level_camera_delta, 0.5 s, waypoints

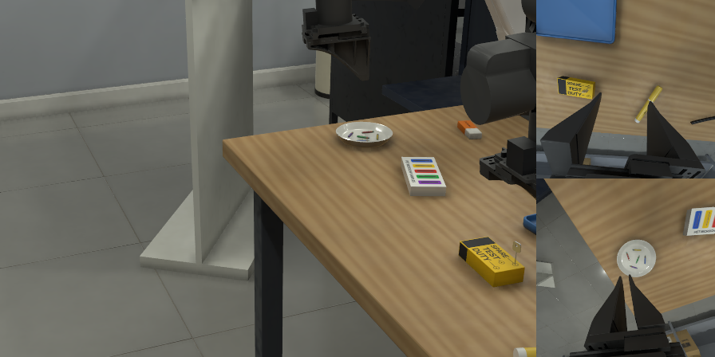R 157 399 1324, 8 100 -1, 11 -2 -99, 12. L 334 402 777, 8 100 2, 31 -1 -95, 75. Camera 507, 0 41 91, 100 0 0

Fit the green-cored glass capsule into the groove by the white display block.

R499554476502538505500
